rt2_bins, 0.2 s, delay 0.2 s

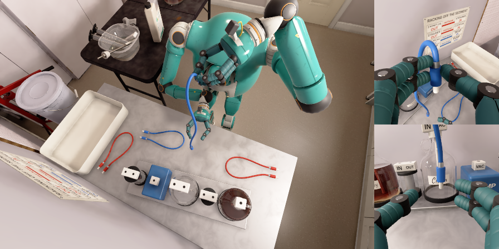R 455 -8 151, 99 13 -1, 13 -99 -5, 45, tips 0 -32 146, 12 31 147, -12 31 147. L 447 25 616, 69 -62 -38, -67 -74 0, 8, tips 0 12 145, 12 -12 147, -12 -14 147. Base. Camera 746 148 1006, -35 -24 -90, -37 92 -10

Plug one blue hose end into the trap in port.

0 137 127 131 130 126 128 183 128 132 128 128 124 128 128 124 128 128 128 128 128 128 128 255 128 128 128 128 128 128 128 128 128 128 128 128
